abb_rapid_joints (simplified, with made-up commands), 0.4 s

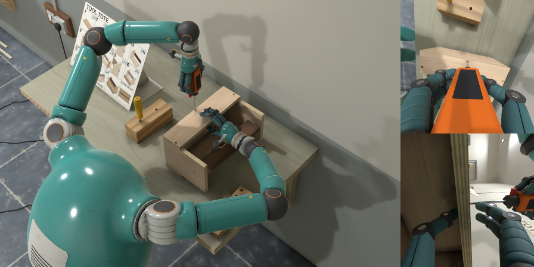R joints 93 59 -84 92 20 40 59, 523 35 176, -2 100 1, 0 -1 100, 29, tips 0 -24 146, 12 23 146, -12 23 146. L joints 146 52 -98 78 -55 93 64, 518 85 310, 2 -1 -100, 98 18 2, 35, tips 0 27 144, 12 -26 146, -12 -25 145. Torso joints 417. Base. Camera -410 -891 1605, 46 47 -76, 69 -72 -3
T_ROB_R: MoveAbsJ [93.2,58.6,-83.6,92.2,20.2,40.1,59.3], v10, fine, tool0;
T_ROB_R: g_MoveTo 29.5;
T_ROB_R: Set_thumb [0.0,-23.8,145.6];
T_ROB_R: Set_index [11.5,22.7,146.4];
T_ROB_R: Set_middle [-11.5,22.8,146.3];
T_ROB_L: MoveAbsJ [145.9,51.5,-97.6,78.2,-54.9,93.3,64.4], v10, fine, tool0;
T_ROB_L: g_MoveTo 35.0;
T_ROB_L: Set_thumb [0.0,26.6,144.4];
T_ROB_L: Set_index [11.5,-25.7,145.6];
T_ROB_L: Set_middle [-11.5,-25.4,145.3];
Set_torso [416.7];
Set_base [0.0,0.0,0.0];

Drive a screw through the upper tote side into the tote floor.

T_ROB_R: MoveAbsJ [93.5,58.4,-83.7,91.8,20.1,40.3,59.5], v10, fine, tool0;
T_ROB_R: g_MoveTo 29.9;
T_ROB_R: Set_thumb [0.0,-24.5,145.6];
T_ROB_R: Set_index [11.5,23.0,146.0];
T_ROB_R: Set_middle [-11.5,22.9,146.2];
T_ROB_L: MoveAbsJ [144.4,51.4,-98.1,78.9,-55.2,92.2,63.6], v30, fine, tool0;
T_ROB_L: g_MoveTo 19.9;
T_ROB_L: Set_thumb [0.0,-9.8,127.3];
T_ROB_L: Set_index [11.5,3.2,134.8];
T_ROB_L: Set_middle [-11.5,3.2,135.4];
Set_torso [415.8];
